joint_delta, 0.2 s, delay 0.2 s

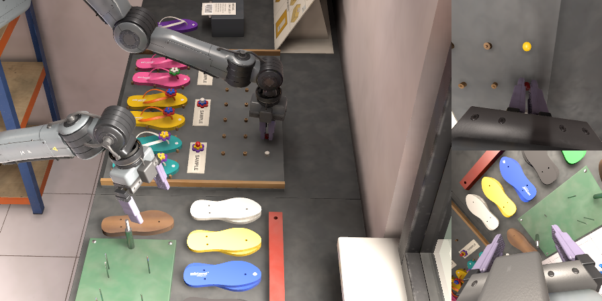R joints 18 -6 -16 97 0 -101 17, 545 -89 1005, 23 8 -97, 1 -100 -8, 94. L joints 33 7 15 47 11 -80 -99, 581 406 828, 0 0 -100, 95 31 0, 11. Torso joints 548. Base. Camera 1195 -847 2080, -37 62 -69, 87 50 -1

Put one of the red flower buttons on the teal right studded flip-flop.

L440485474646520414508489 B500500500
